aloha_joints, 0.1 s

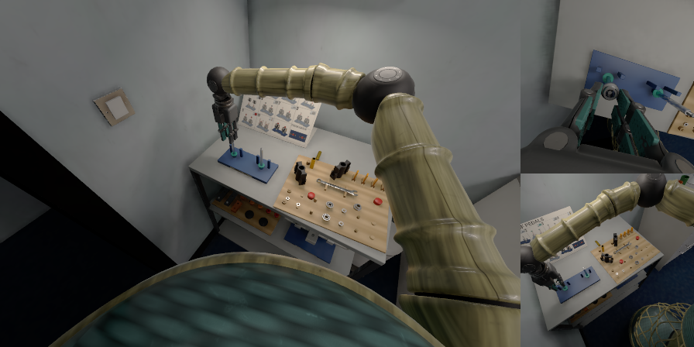R joints 100 -5 76 73 104 80 -89, 726 309 157, 0 -1 -100, -26 -96 1, 28. Torso joints 659. Camera 125 19 683, 62 16 -76, 25 -97 0
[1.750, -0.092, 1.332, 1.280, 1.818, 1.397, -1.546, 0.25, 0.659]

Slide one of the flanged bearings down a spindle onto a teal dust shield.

[1.732, -0.094, 1.319, 1.284, 1.804, 1.378, -1.542, 0.15, 0.659]
